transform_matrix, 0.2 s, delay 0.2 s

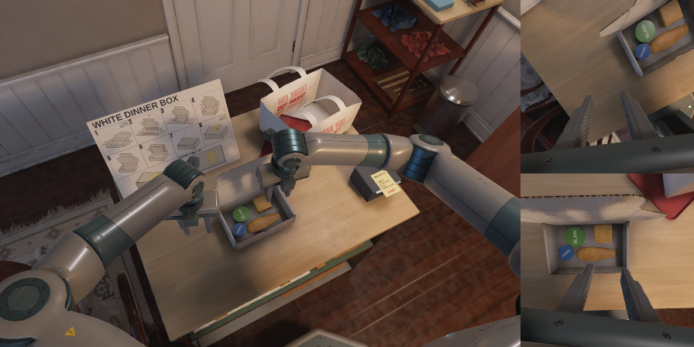R 604 -18 196, 7 -2 -100, -17 -99 1, 46. L 604 224 207, 0 -1 -100, -37 -93 1, 46. Base. Camera 227 273 1106, 43 -26 -86, -46 -89 4
right matrix: 0.983 -0.169 0.071 0.604 -0.168 -0.986 -0.018 -0.018 0.072 0.005 -0.997 0.196; gripper: 0.046
left matrix: 0.927 -0.375 0.000 0.604 -0.375 -0.927 -0.007 0.224 0.002 0.007 -1.000 0.207; gripper: 0.046
base: 0.000 0.000 0.000

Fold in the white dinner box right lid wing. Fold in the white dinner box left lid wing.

right matrix: 0.942 0.331 0.058 0.629 0.331 -0.943 0.003 -0.050 0.056 0.017 -0.998 0.215
left matrix: 0.721 -0.693 0.001 0.639 -0.693 -0.721 -0.001 0.210 0.002 0.000 -1.000 0.224
